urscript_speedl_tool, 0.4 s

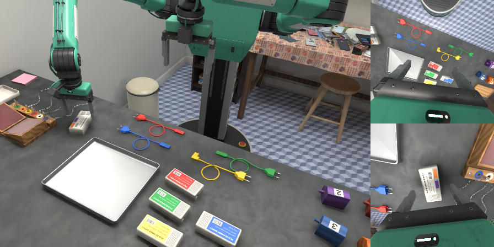R -357 612 796, 1 100 0, -99 1 10, 91. L 22 344 681, 0 100 0, 96 0 -29, 110. Camera 670, 3 63 78, 100 -5 0

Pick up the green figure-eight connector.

speedl(in_tool([0.005, -0.004, 0.044, 0.00, 0.00, 0.00]), a=5) # right
rq_move(44) # right
speedl(in_tool([0.000, 0.000, 0.000, 0.00, 0.00, 0.00]), a=5) # left
rq_move(0) # left
